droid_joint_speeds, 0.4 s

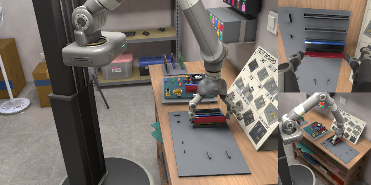R joints 3 49 -3 103 -4 33 -37, 597 -52 65, 0 0 -100, 94 34 0, 126, tips 0 -78 177, 30 112 167, 0 72 179, -30 111 167. Torso joints 878. Base. Camera 713 -1104 717, -33 83 -46, 94 34 -7

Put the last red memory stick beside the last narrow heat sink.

[-0.02, -0.33, 0.20, 0.34, -0.28, -0.04, -0.47, 0.27, 0.000, 0.000, 0.000, 0.000, -0.023, 0.012, 0.000, 0.000, 0.000, 0.000, -0.024, 0.016, 0.000, 0.000, 0.000, 0.000]
